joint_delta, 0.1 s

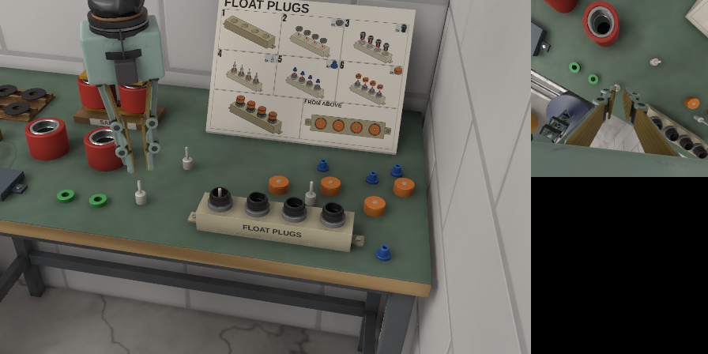R joints 16 38 110 -2 32 -40, 723 -207 100, 0 -2 -100, 42 -91 1, 20. Torso joints 163. Base. Camera -65 -571 661, 80 14 -58, 18 -98 2

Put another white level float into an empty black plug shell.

R498509502516490489500 B500500500
